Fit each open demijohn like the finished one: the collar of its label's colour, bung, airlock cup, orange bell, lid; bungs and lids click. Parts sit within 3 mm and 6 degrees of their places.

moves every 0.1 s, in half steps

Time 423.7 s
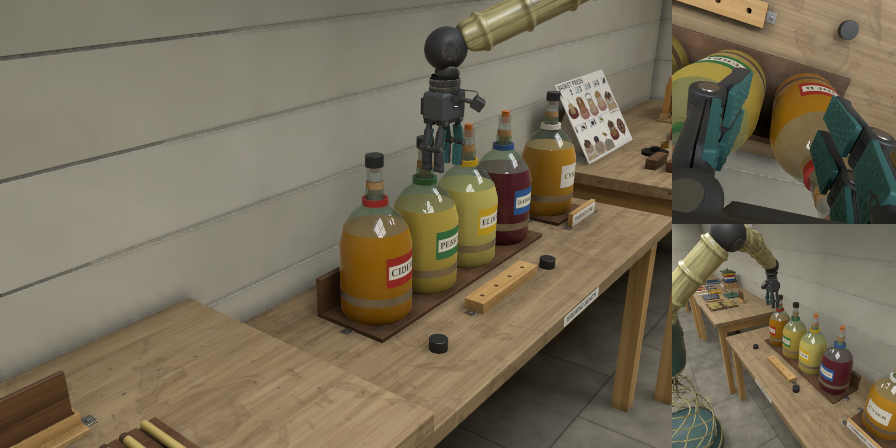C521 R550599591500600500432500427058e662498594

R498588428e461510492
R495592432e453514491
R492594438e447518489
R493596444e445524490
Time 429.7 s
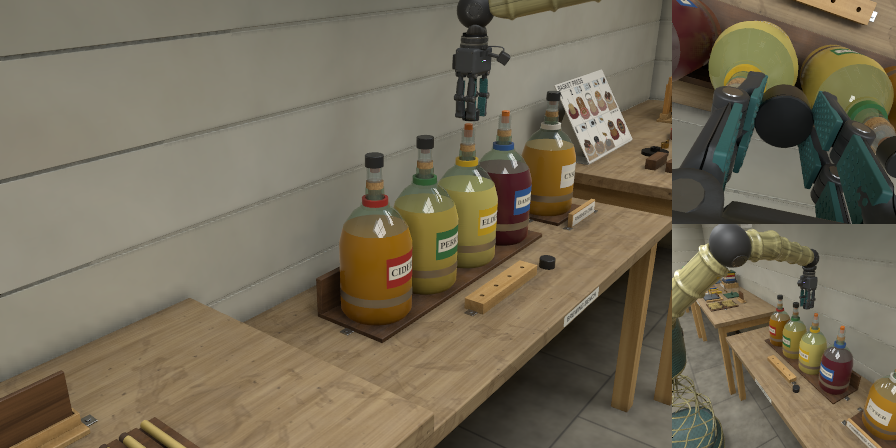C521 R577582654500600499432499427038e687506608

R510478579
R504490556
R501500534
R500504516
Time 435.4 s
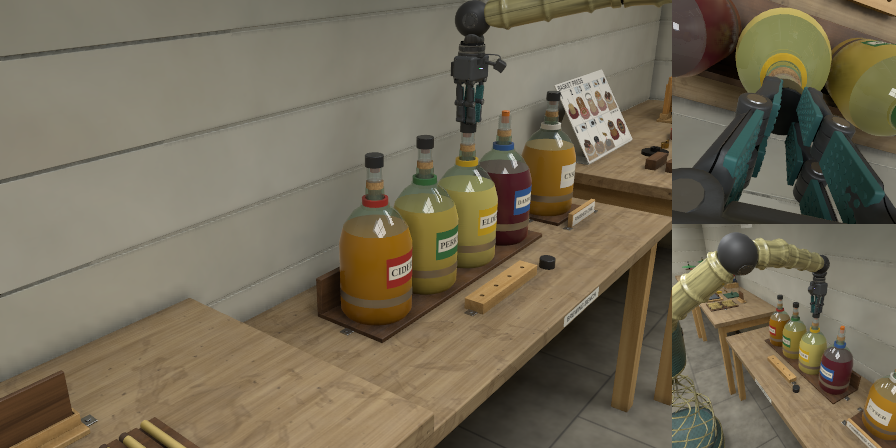C521 R578589665500600500432500427016e685512612

R530470485e539486495
R562472472e571480494
R587494464500500500540e597480492
R594528464500500500540e599492496
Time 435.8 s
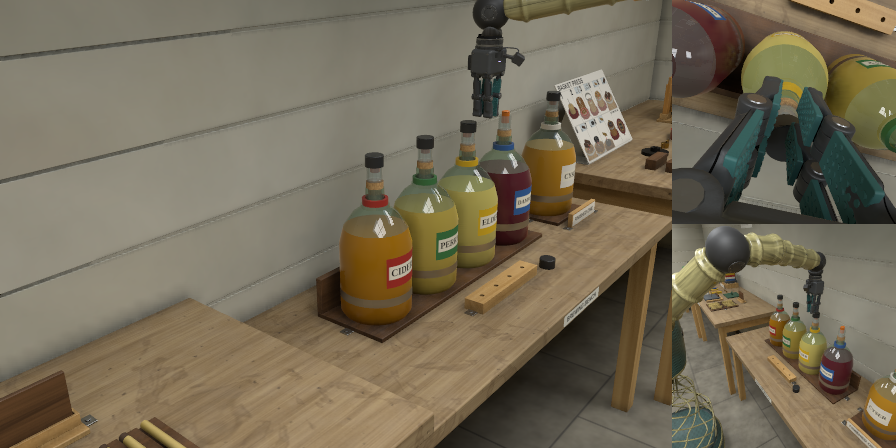C521 R590585659500600501432500427017e699508611

R587554467498500499540e593506502
R578574472498500499524e578518508
R568586477e565524511
R559592483e551528512
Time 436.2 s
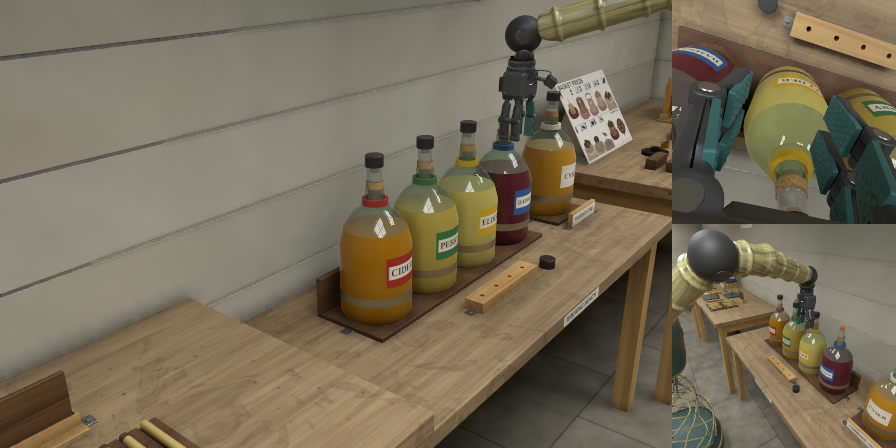C521 R607600653500600500432500426058e716511612

R555600485e542530515
R547602489e532534517
R543602490e525534517
R539606492e516536518
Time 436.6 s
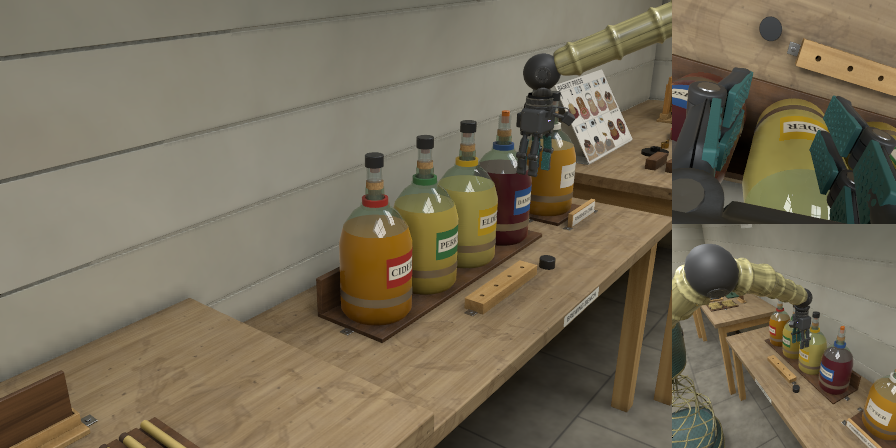C521 R618622651500600500432500426058e724518616

R533606493e510536520
R531608496e503540522
R528608497e497540523
R525610497e490542523
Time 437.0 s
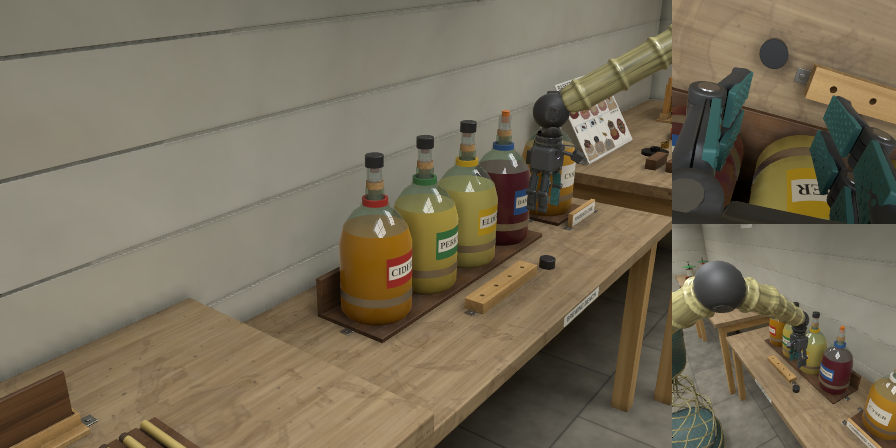C521 R625646650500600500432500426058e725527620

R524610499e484542523
R518598499e483540522
R514584501e482536519
R510560500e485526513
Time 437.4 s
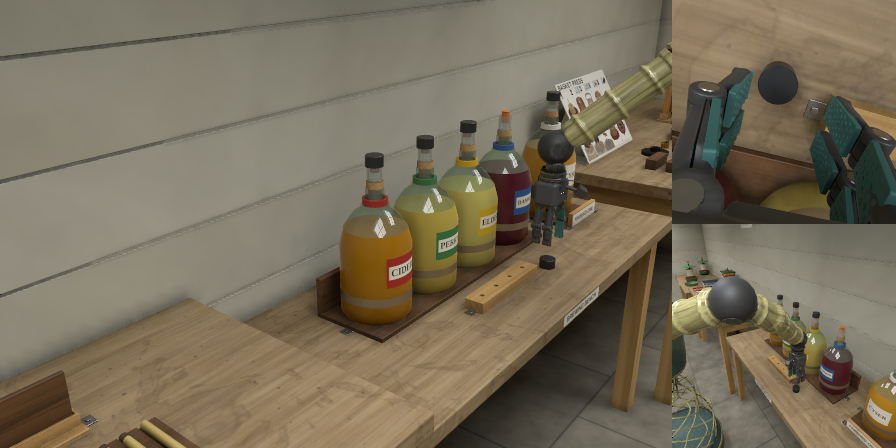C521 R630668650500600500432500426058e721535625

R504538501e490518510
R500516500
hold
hold
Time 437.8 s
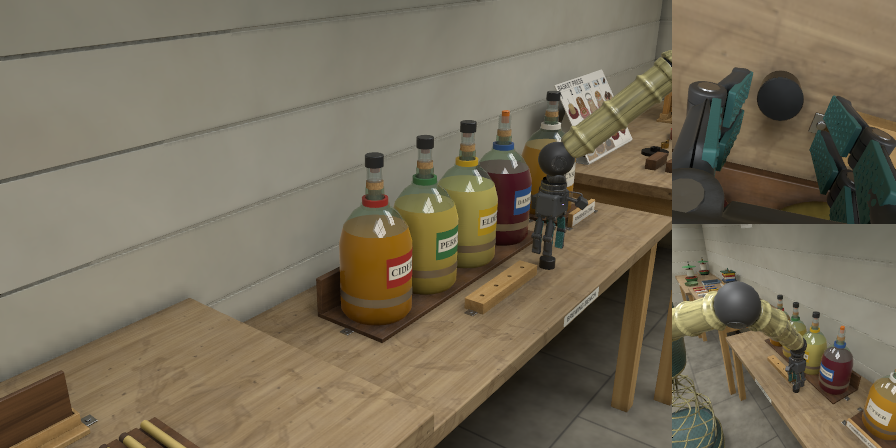C521 R630673650500600500432500426058e719538627

hold
hold
R502514501
R504530501
R504536501
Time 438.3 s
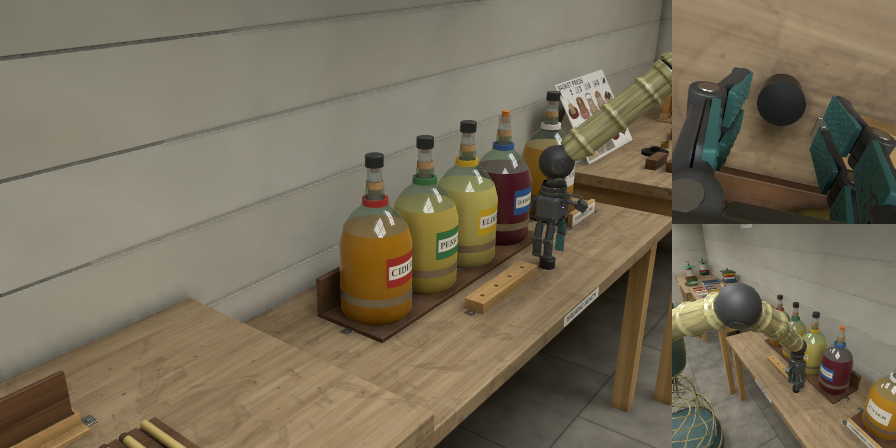C521 R631675650500600500432500426058e718539627

R500532500
R498528499e489516507
R498522499e493514505
R501512498e498508503
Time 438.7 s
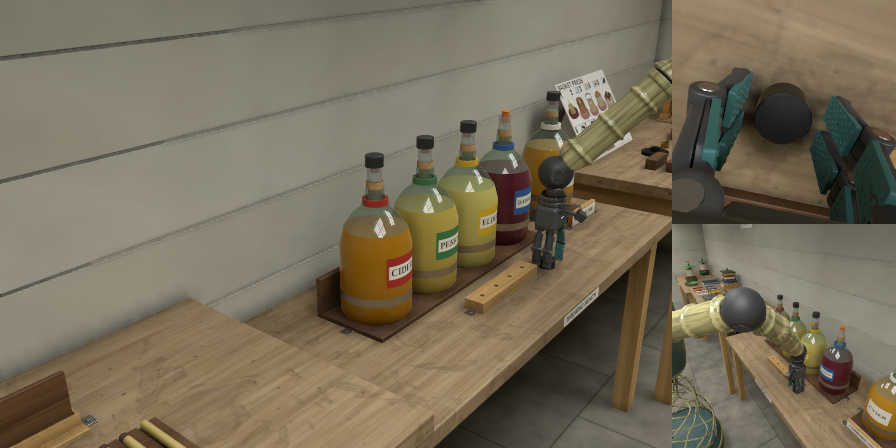C521 R631683650500600500432500426058e716542629

Re499502502
R498498499
R498500499500502500471
hold
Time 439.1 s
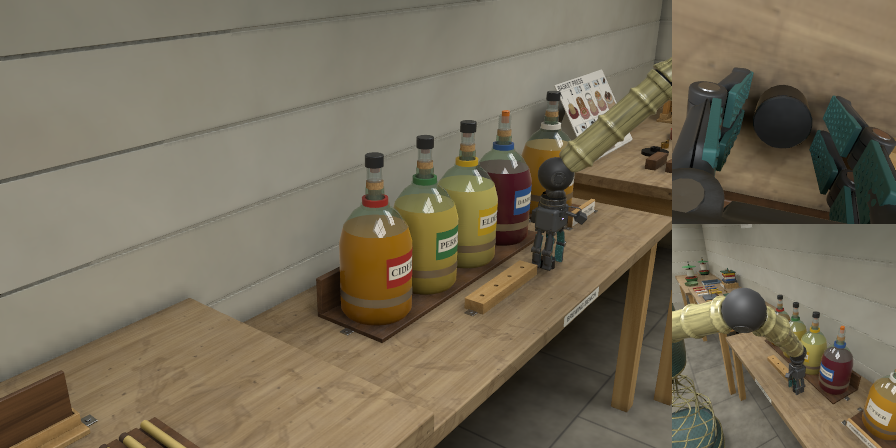C521 R631683650500600500432500427054e715543629

hold
hold
hold
hold
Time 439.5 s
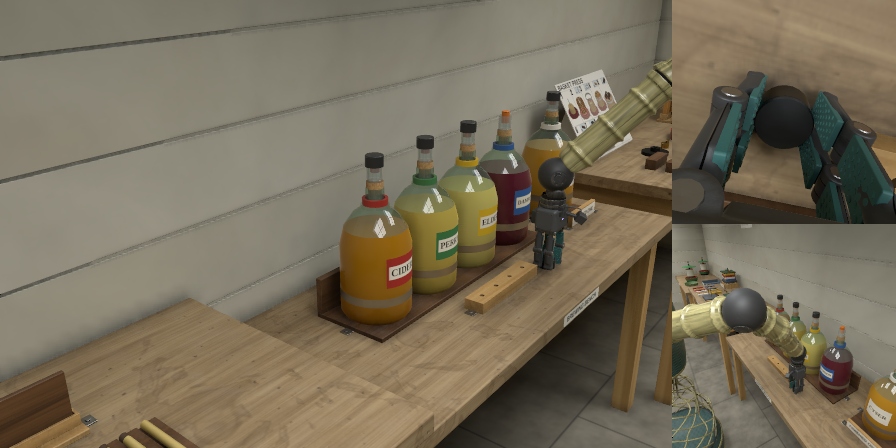C521 R631683650500600500432500427038e715543629

R500476500
R499452502
R496424505e528470484
R494404511e536466480
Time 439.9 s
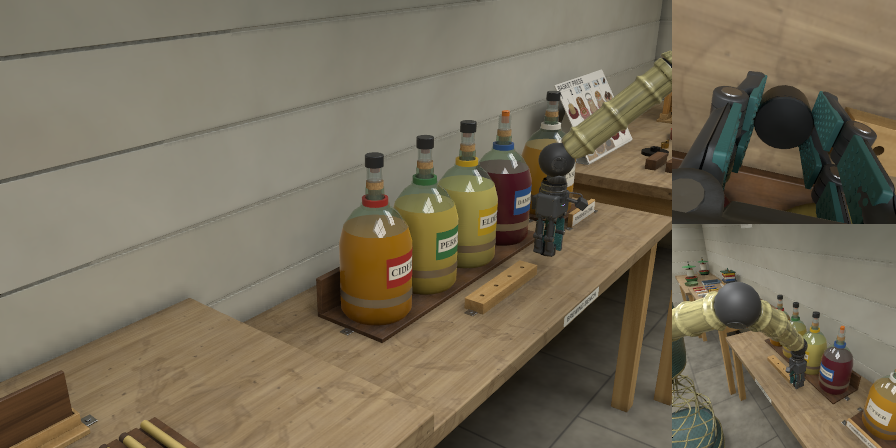C521 R631671651500600500432500427038e719538627

R491392518e534464479
R490390523e527462478
R489390524e522464479
R489390524e517464478
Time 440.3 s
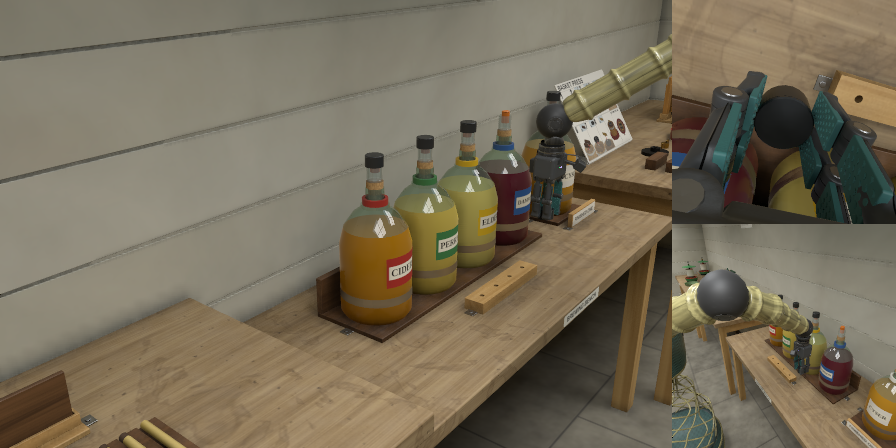C521 R628648656500600500432500427038e726530622

R486390527e512468481
R485392529e506470482
R485396532e500472484
R483394535e495470483
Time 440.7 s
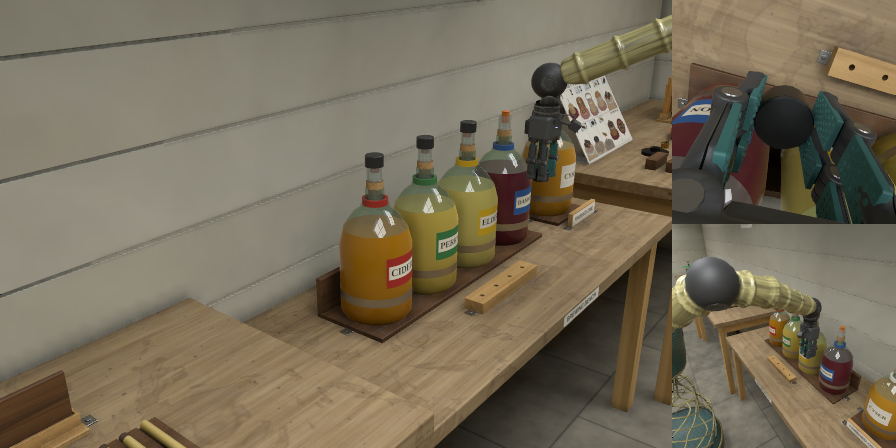C521 R626624663500600500432499427038e728524618

R484396536e490472487
R482396539e484474488
R481400544e477476490
R480402545e471478492
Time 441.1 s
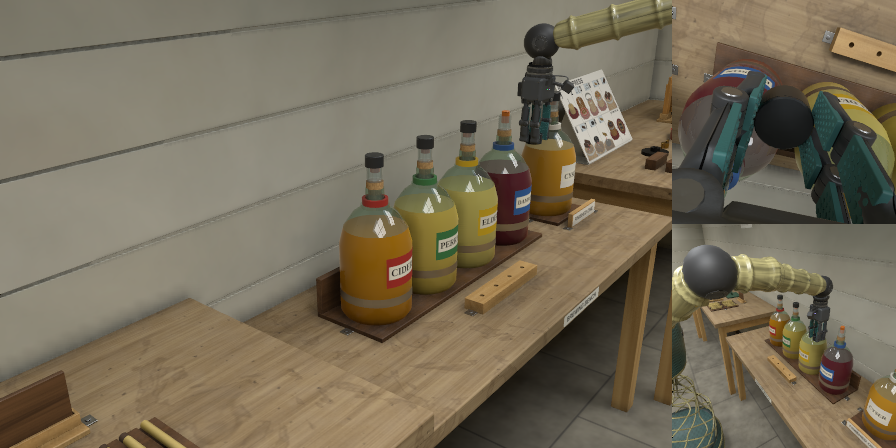C521 R622602672500600499432499427038e725518615

R477404548e464480494
R474404556e452482496
R471414563e442488500
R467428571e431498507
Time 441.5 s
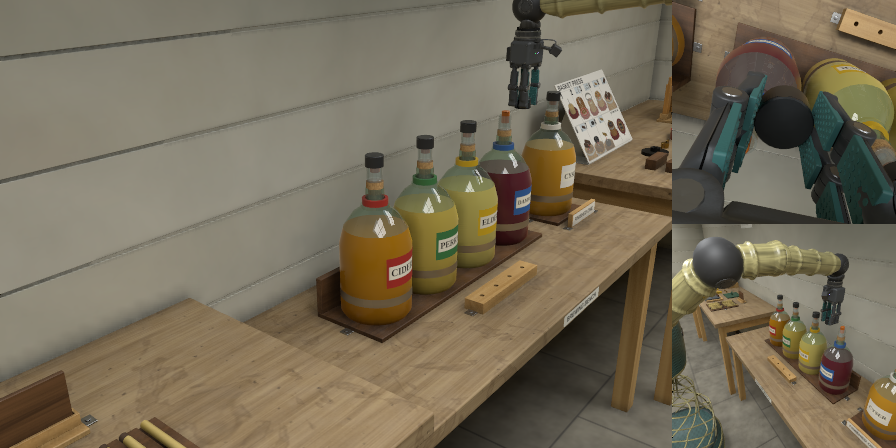C521 R616582685500600499432499427038e715514615

R468456574
R470484571
R478506551
R486518527
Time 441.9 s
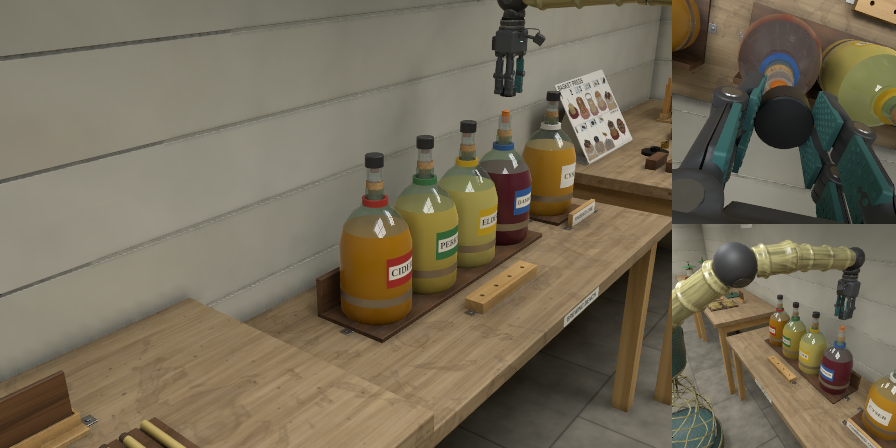C521 R610579698500600499432499427038e700517617

R497514510
R499506502
hold
hold
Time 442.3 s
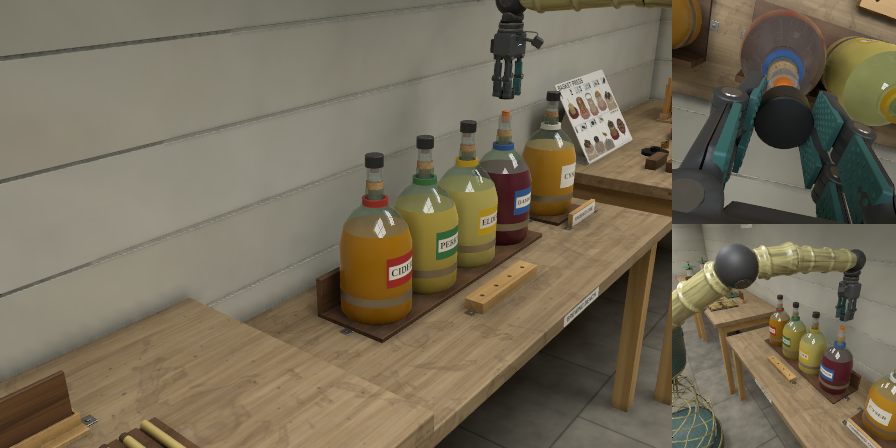C521 R610580699500600500432500427038e699518618

R498516499
R498534499
R498544499
R498544499e508518509
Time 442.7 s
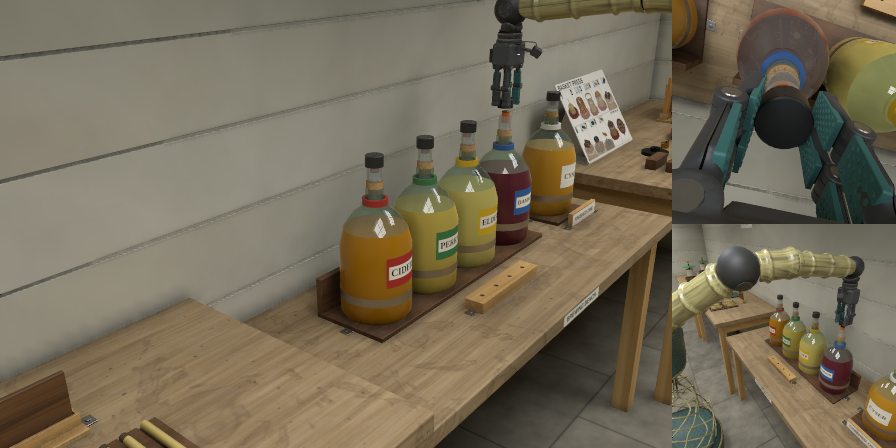C521 R610587699500600500432500427038e699520619

R498534499
R501522498
R501514498
R498512499
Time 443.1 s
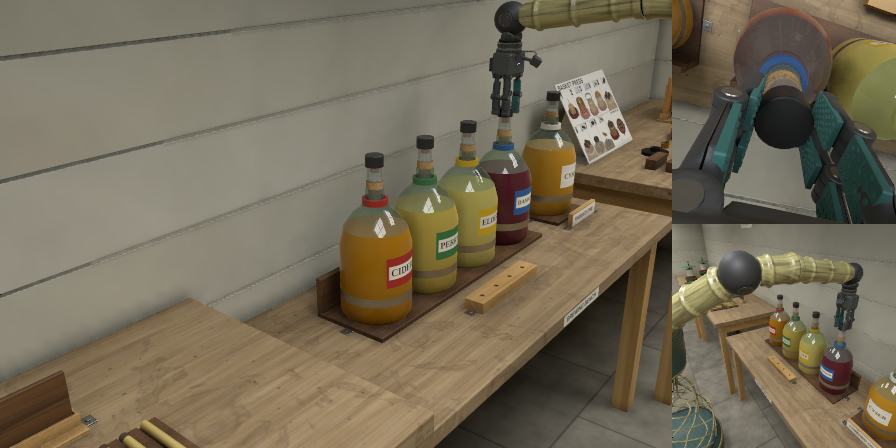C521 R610593699500600500432500427038e700522620

R498508499
hold
hold
hold
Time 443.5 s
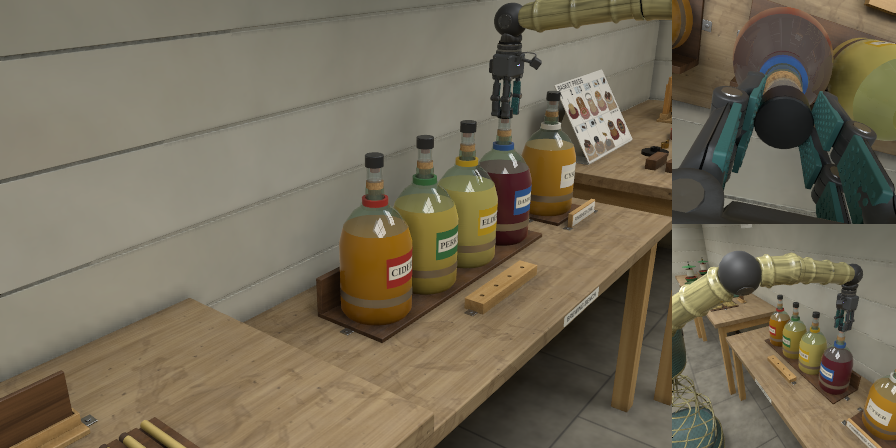C521 R610593699500600500432500427038e700522620

hold
hold
hold
R498500499500498500513
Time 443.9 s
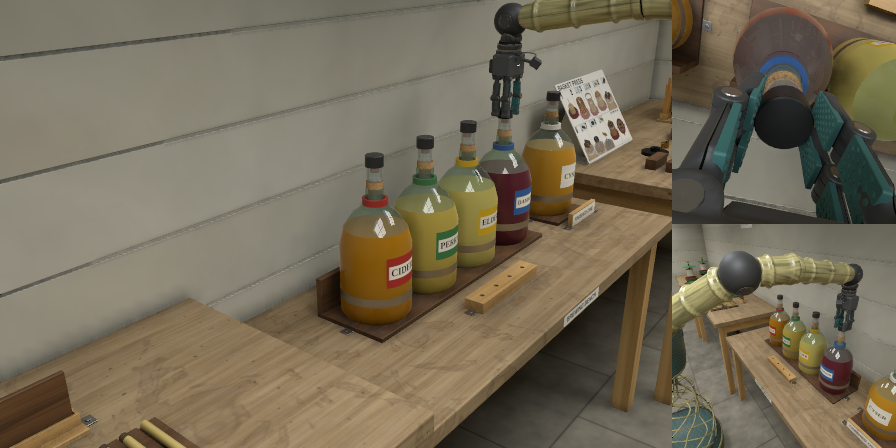C521 R610593699500600500432500427038e700522620

hold
hold
hold
R501492498
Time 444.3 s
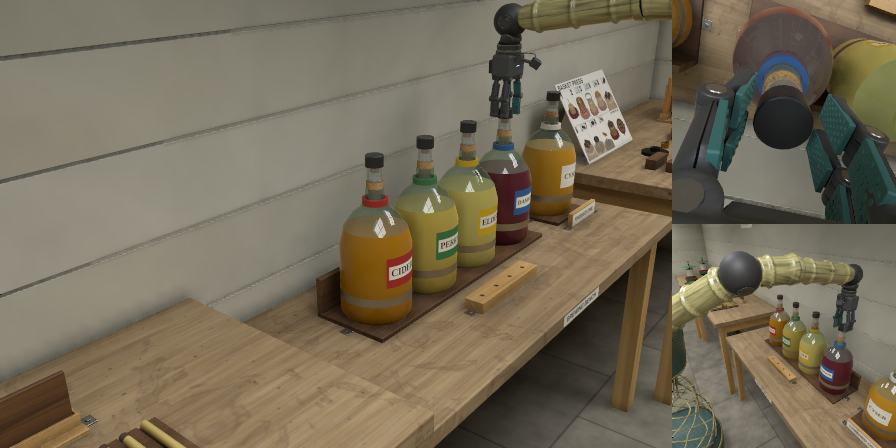C521 R610593699500600500432500426052e700523620

R501480498
R500470497
R498472499
R500482500
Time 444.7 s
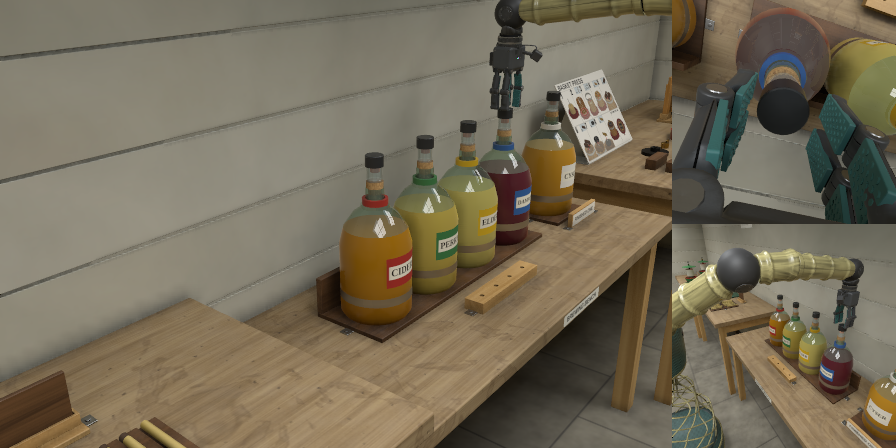C521 R610588699500600500432500427052e699521619

R501492498
hold
hold
R498500499500500500465
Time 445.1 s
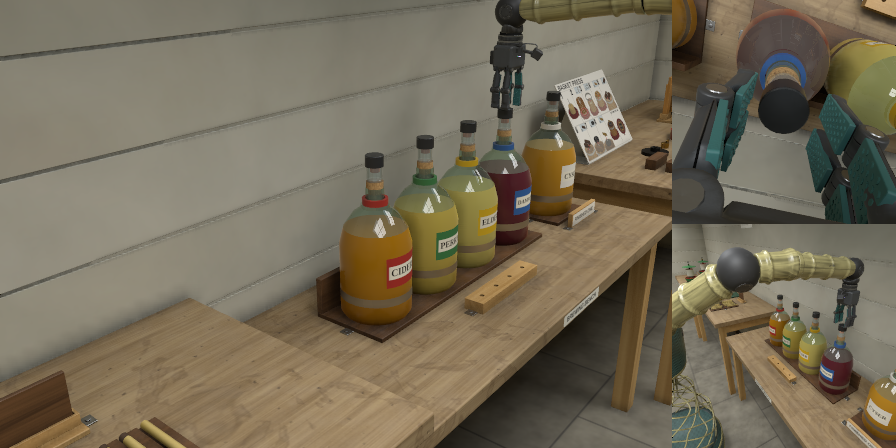C521 R610588699500600500432500427051e700520619

hold
hold
hold
hold
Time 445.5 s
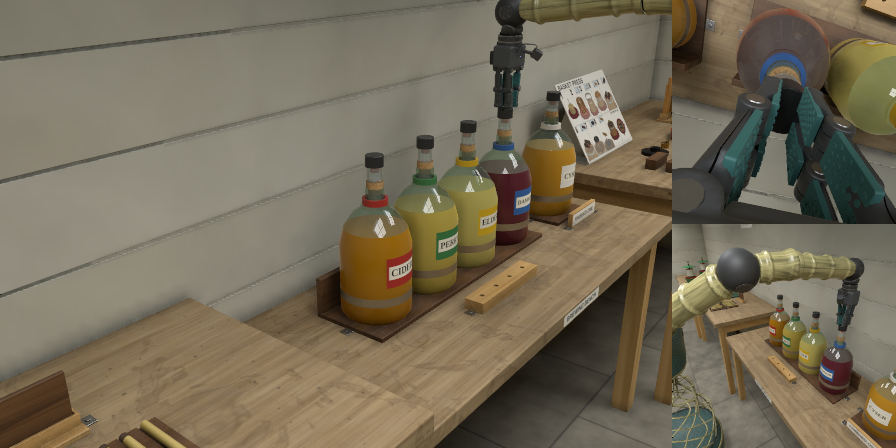C521 R610588699500600500432500427017e699521619

R498506499
R498512499
R500516500
R500520500
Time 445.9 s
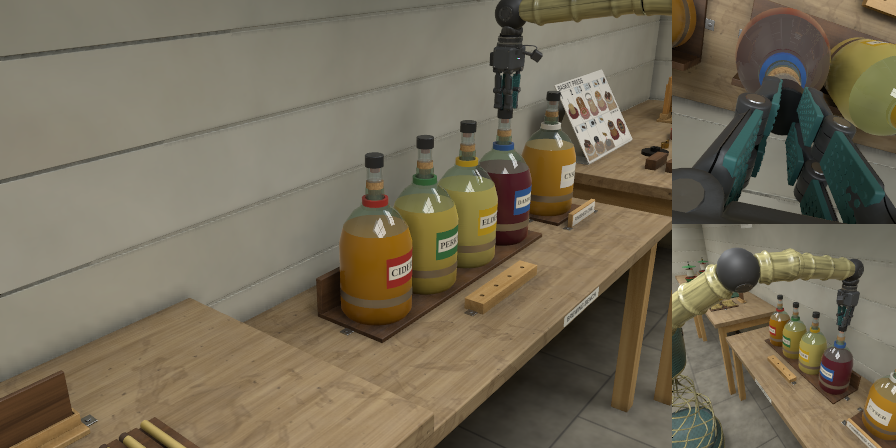C521 R610589699500600500432500427017e699521619

R500526500
R499532502e507514508
R499536502e505516509
R499542502e504516508
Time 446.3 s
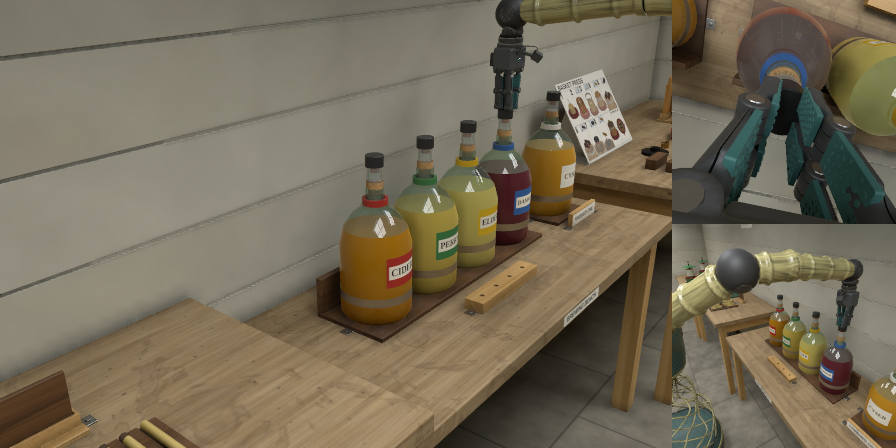C521 R610589699500600501432500427017e700521620

hold
hold
R499522502
R500498497
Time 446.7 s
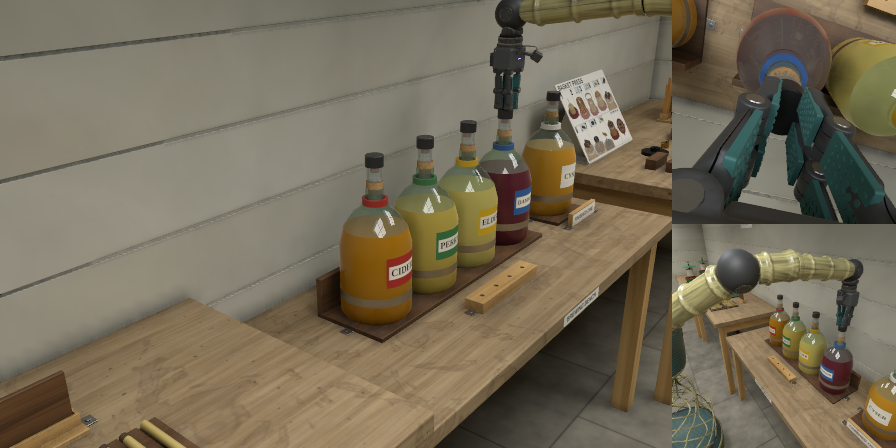C521 R610589699500600500432500427017e700522620

R501468488
R505436474
R511414450e535460474
R517414430502500501540e548454471
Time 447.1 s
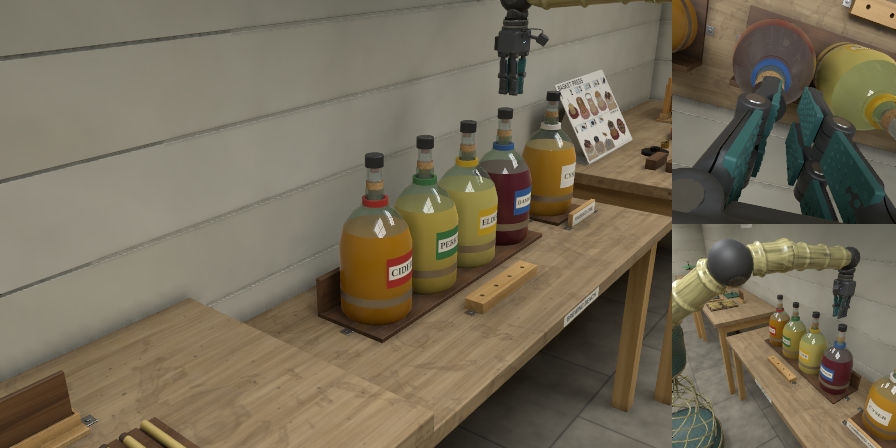C521 R612576692500600500432500427017e704516616

R521432418500500500540e560456466
R523450409498500499540e563460465
R522476410498500499540e561472471
R518500422498500499540e553484481
